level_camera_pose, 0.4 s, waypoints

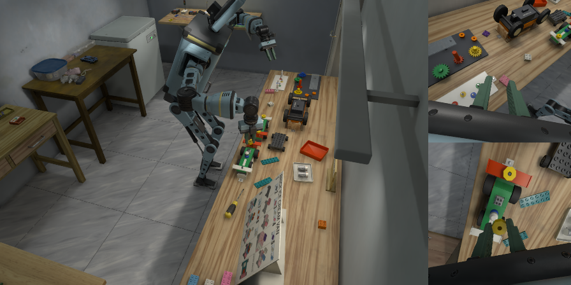R 137 968 1156, 1 100 0, 98 -1 21, 24. L 363 908 1964, 30 72 -63, -91 1 -42, 27. Base. Camera 1127, -3 64 77, 100 4 0
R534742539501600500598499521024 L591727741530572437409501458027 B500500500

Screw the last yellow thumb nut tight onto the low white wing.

R525746518501600500600499509016
